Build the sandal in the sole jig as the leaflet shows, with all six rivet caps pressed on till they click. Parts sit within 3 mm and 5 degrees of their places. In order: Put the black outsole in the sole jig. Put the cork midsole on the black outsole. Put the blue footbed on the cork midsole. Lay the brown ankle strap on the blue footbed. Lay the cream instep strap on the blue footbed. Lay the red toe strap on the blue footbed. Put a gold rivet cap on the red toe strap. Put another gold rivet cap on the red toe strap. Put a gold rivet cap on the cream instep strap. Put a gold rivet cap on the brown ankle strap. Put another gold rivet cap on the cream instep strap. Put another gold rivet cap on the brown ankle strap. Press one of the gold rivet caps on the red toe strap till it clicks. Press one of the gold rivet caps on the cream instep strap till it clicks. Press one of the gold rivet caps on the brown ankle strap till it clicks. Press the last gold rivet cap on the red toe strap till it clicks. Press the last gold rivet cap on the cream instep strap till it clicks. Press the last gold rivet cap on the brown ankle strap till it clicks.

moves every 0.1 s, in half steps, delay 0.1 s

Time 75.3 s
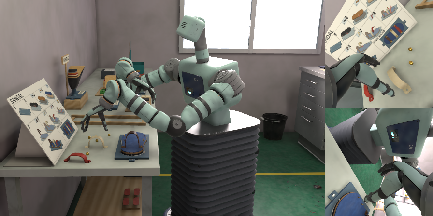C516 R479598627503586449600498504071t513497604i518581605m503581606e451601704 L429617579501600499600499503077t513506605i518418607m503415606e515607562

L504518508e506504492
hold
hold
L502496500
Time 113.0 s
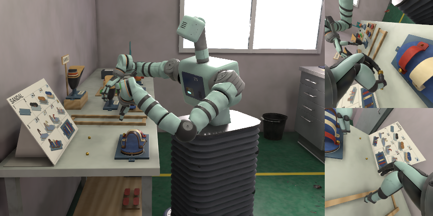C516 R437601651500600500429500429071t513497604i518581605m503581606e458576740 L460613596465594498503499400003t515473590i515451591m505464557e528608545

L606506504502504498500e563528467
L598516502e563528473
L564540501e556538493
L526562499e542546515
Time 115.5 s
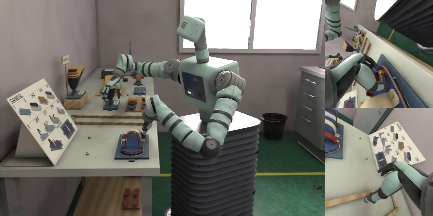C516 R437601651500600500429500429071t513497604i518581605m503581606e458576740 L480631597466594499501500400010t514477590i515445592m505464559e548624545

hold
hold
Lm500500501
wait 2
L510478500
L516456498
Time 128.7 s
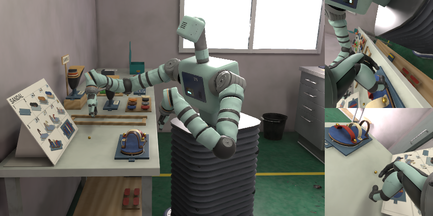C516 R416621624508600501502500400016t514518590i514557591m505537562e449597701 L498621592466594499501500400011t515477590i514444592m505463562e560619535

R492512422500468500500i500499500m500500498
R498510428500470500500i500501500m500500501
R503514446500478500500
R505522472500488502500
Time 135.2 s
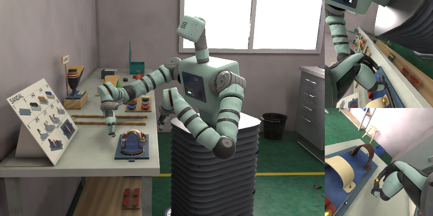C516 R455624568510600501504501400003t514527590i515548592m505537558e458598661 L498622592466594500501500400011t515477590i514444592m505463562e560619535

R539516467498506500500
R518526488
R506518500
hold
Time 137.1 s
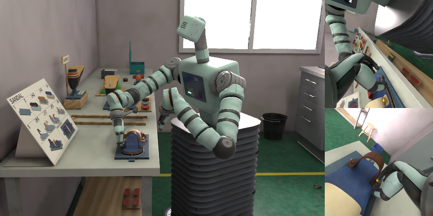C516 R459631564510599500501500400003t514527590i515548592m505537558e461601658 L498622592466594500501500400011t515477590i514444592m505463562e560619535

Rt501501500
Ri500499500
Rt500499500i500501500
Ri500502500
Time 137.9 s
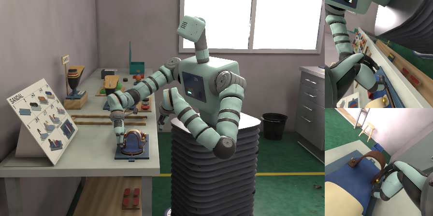C516 R459632564510599500501500400011t514521591i515554592m505537558e461601658 L498622592466594500501500400011t515477590i514444592m505463562e560619535

Rt500500499m500500504
hold
Rt500501500m500500502
hold
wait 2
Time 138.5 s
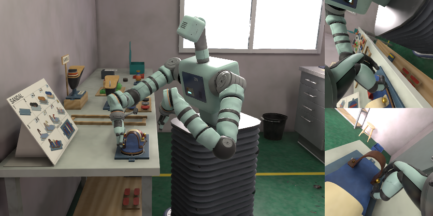C516 R459632564510599500501500400012t514522591i514556592m505537562e461601658 L498622592466594500501500400011t515477590i514444592m505463562e560619535

R498474502
R496454506
R494444520500502500500
R495442538500508500500t500499500i500502500
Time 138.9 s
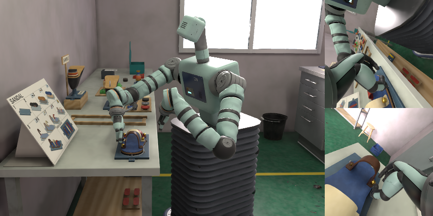C516 R458622566510600500499500400012t514522591i514556592m505537562e459598659 L498622592466594500501500400011t515477590i514444592m505463562e560619535

R495446564500514500500
R494452586500516500500i500501500
R494454598500518500500
R494456600500520498500
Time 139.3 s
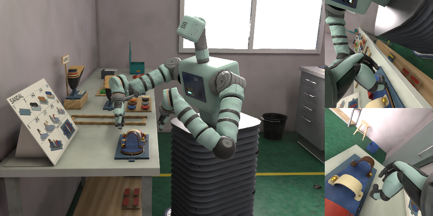C516 R457613582509600498488499401013t514521591i514558592m505537562e451596675 L498622592466594500501500400011t515477590i514444592m505463562e560619535

R494456598502520498500e476486581
R494456598502520498500
R494454598502520498500
R496456598502518500500
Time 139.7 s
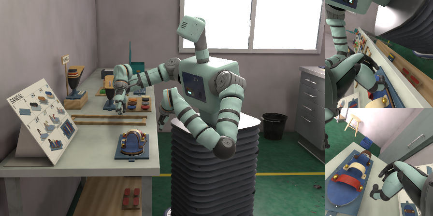C516 R456604603509600496473499404013t514521591i514558592m505537562e447591694 L498622592466594500501500400011t515477590i514444592m505463562e560619535

R496456598502518500500
R494454598502520498500e502460588
R494454598502520498500
R494458598502520498500
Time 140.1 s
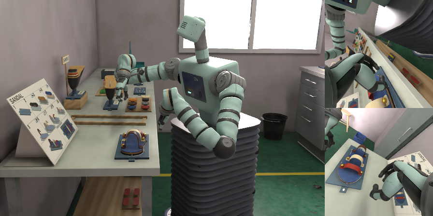C516 R454595625508600495459499409013t514521591i514558592m505537562e447582714 L498622592466594500501500400011t515477590i514444592m505463562e560619535

R494462598502522498500
R494466600502522500500e540456601
R492470604500522500500e558456607
R492478606500524498500e576454612
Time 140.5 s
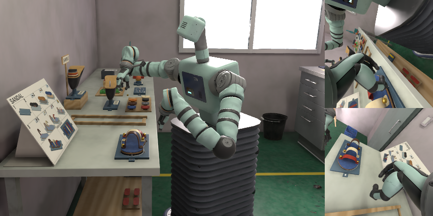C516 R452587650508599493442499418013t514521591i514558592m505537562e457571738 L498622592466594500501500400011t515477590i514444592m505463562e560619535

R494484606502526498500e586462602
R496490604502526500500e582502582
R496494602502526500500e567550561
R494498606502526498500
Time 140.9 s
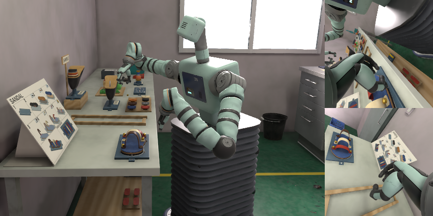C516 R451586672507599492427499431013t514521591i514558592m505537562e474573757 L498622592466594500501500400011t515477590i514444592m505463562e560619535

R492498608502528500500
R492496608502528500500
R494496608504528500500
R494498608504528500500e562544521
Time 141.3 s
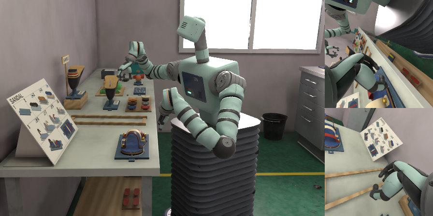C516 R449586696505599491415499448013t514521591i514558592m505537562e489587764 L498622592466594500501500400011t515477590i514444592m505463562e560619535

R494498606502528500500e560540517
R492498606502528498500e556530515
R492498606502528498500
R494498606502528500500
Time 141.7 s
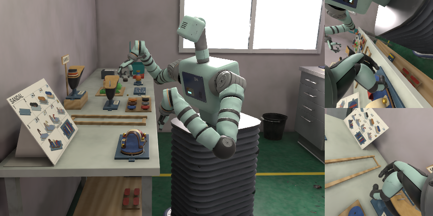C516 R448586719503599490406500466013t514521591i514558592m505537562e502595767 L498622592466594500501500400011t515477590i514444592m505463562e560619535

R496498608502528500500e544518505
R494496608502528500500e534516503
R494498606502528500500e528512501
R494498606502528500500e520510500
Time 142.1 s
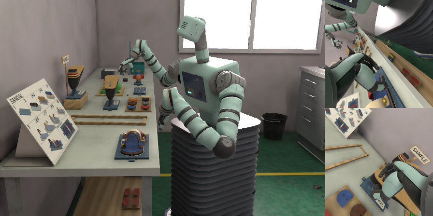C516 R446586739501599489401500483013t514521591i514558592m505537562e510598768 L498622592466594500501500400011t515477590i514444592m505463562e560619535

R494498608502528500500e516508500
R496500608502528500500e510504500
R496504606502528500500e500510496
R496510606502528500500e490514492
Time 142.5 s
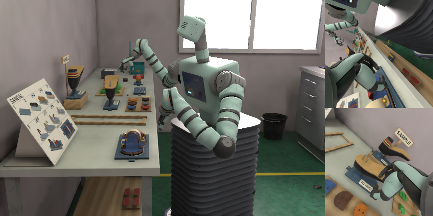C516 R445586762499599489400500504013t514521591i514558592m505537562e512600768 L498622592466594499501500400011t515477590i514444592m505463562e560619535

R494520602502530500500e490518490
R494530600502530500500
R496540598502530500500
R496548594502530500500
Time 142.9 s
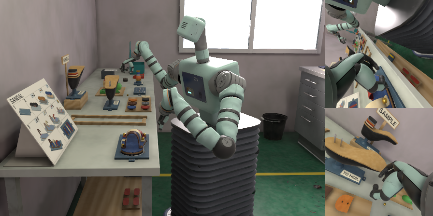C516 R442594787497599490404500528013t514521591i514558592m505537562e509605765 L498622592466594499501500400011t515477590i514444592m505463562e560619535

R498556588502530500500e457538467
R498562586502530500500
R496564584502530500500
R496562584502528500500
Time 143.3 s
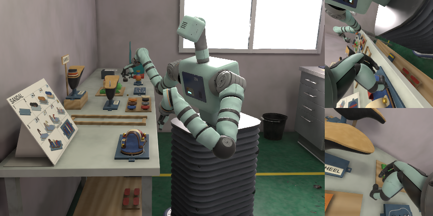C516 R441606803495599490411500546013t514521591i514558592m505537562e501611759 L498622592466594499501500400011t515477590i514444592m505463562e560619535

R498562584502528498500
R498562582504528498500
R498560574504526500500
R499558562502522500500
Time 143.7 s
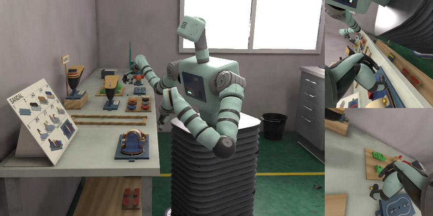C516 R440619821494599491422501562013t514521591i514558592m505537562e500609760 L498622592466594499501500400011t515477590i514444592m505463562e560619535

R501550540502514500500
R500540516504508500500
R502524504
hold
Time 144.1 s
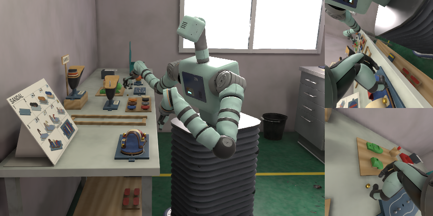C516 R439628826493600493427500568013t514521591i514558592m505537562e501609760 L498622592466594499501500400011t515477590i514444592m505463562e560619535

R504498500500500500500
hold
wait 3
R504496496
hold
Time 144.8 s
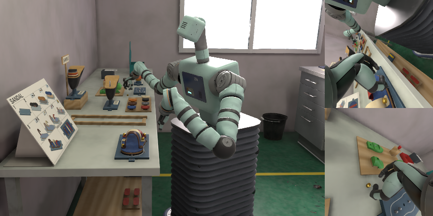C516 R439628826493600493427500568013t514521591i514558592m505537562e501610760 L498622592466594499501500400011t515477590i514444592m505463562e560619535

hold
hold
R502514498
R504530496
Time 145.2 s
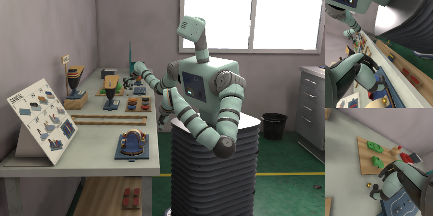C516 R439631826494600493427500568013t514521591i514558592m505537562e501610759 L498622592466594499501500400011t515477590i514444592m505463562e560619535

R504534496
R502532496
R500528496
R500522496
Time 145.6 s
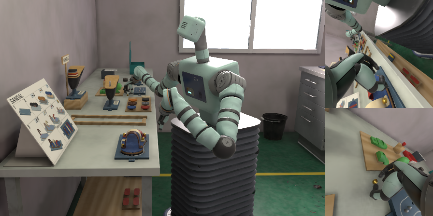C516 R439638825494600493427500568013t514521591i514558592m505537562e502614758 L498622592466594499501500400011t515477590i514444592m505463562e560619535

R502512498
hold
hold
Rt500503500i500497500
Rt500505500i500495500
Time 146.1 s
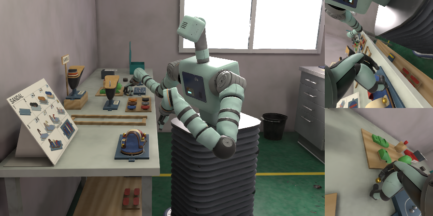C516 R439639825493600493427500568012t514522590i514557591m505537562e502614757 L498622592466594499501500400011t515477590i514444592m505463562e560619535

hold
Ri501496500
Ri500496500
Ri500496500
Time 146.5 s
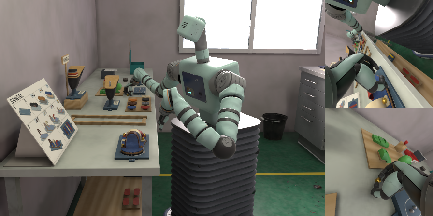C516 R439639825493600493427500568005t514527590i515551591m505537562e502614757 L498622592466594499501500400011t515477590i514444592m505463562e560619535

Rt500502500i500496500
Ri500496500
Rt500499500i500499500
Rt500500499i500499499m500500498
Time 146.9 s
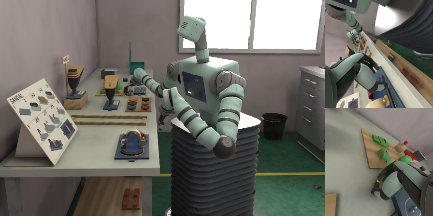C516 R439639825493600493427500568003t514527590i515549592m505537562e502614757 L498622592466594499501500400011t515477590i514444592m505463562e560619535

Rt501502499i501498499m500500497
Ri500498500
R502496498m500500498
R502488500
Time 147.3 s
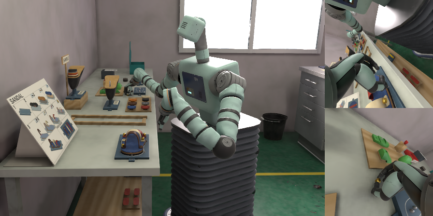C516 R439639825493600493427500568003t515527590i515549592m505537559e502614757 L498622592466594499501500400011t515477590i514444592m505463562e560619535

R502478500
R502460500
R502448500
R504450498i501497499m500500499 L504498498
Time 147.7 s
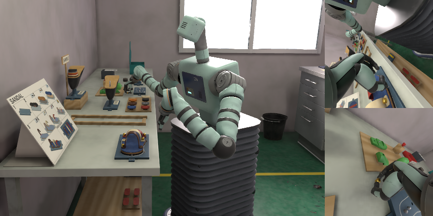C516 R439631825493600493427500568003t515527590i515549592m505537558e502612759 L498622592466594499501500400011t515477590i514444592m505463562e560619535

R502456498
R502472500
hold
hold
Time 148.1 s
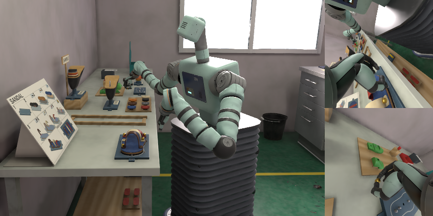C516 R439627825493600493427500568003t515527590i516548592m505537558e501610760 L498622592466594499501500400011t515477590i514444592m505463562e560619535

hold
hold
R503496476500494502500
R507496450500486502500e503536476
R508496426500480500500
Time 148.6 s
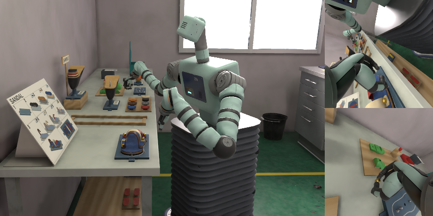C516 R440627820493599493423499564003t515527590i516548592m505537558e502614757 L498622592466594499501500400011t515477590i514444592m505463562e560619535

R510494406500474500500
R512494396498470500500
R512494392498470498500
R510496392498470500500
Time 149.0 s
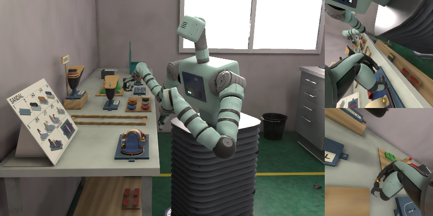C516 R442626795495600492411499545003t515527590i516548592m505537558e506625749 L498622592466594499501500400011t515477590i514444592m505463562e560619535

R510496392498468500500e519534468
R512496392498468500500e519528472
R512494392496470500500e526522479
R510494390496470498500e528516485
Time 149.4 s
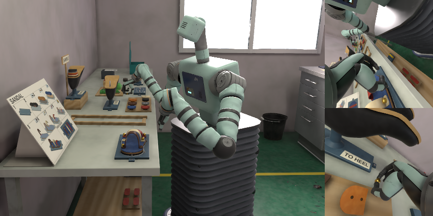C516 R443626774497600491403499526003t515527590i516548592m505537558e511631743 L498622592466594499501500400011t515477590i514444592m505463562e560619535

R510496392498468498500e528514487
R512496392498468500500e526512489
R512496392496470500500e522510492
R512494392496470500500e516506492
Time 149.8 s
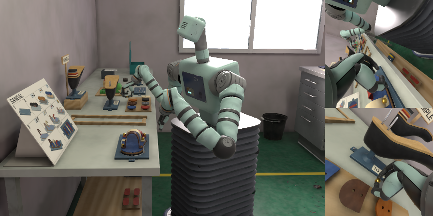C516 R445626751499600491400500504003t515527590i516548592m505537558e517634740 L498622592466594499501500400011t515477590i514444592m505463562e560619535

R512494392498468500500e510504494
R512496392498468500500e504504494
R510496392498470500500e496504494
R510494392498470500500e488502492
